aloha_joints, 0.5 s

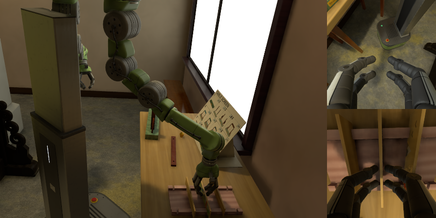R joints 74 0 48 23 156 84 -54, 201 -608 44, 0 -1 -100, -72 70 -1, 12, tips 18 -13 147, 18 14 147, -18 14 147, -18 -14 147. L joints 51 16 34 33 130 149 50, 352 463 157, -17 -49 -85, -94 34 0, 24, tips 19 20 146, 18 -20 147, -18 -20 146, -18 20 147. Torso joints 846. Base. Camera -624 -1000 842, 71 56 -43, 65 -75 8
[0.890, 0.288, 0.596, 0.577, 2.270, 2.598, 0.868, 0.19, 0.019, 0.020, 0.146, 0.018, -0.020, 0.147, -0.018, -0.020, 0.146, -0.018, 0.020, 0.147, 1.287, -0.001, 0.839, 0.402, 2.721, 1.461, -0.938, 0.09, 0.018, -0.013, 0.147, 0.018, 0.014, 0.147, -0.018, 0.014, 0.147, -0.018, -0.014, 0.147, 0.846, 0.000, 0.000, 0.000]

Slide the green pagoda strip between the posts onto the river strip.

[0.890, 0.288, 0.595, 0.577, 2.270, 2.598, 0.868, 0.19, 0.019, 0.019, 0.147, 0.018, -0.020, 0.147, -0.018, -0.019, 0.146, -0.018, 0.020, 0.147, 1.287, -0.001, 0.839, 0.402, 2.721, 1.461, -0.938, 0.00, 0.018, -0.005, 0.145, 0.018, 0.005, 0.145, -0.018, 0.004, 0.145, -0.018, -0.005, 0.144, 0.846, 0.000, 0.000, 0.000]
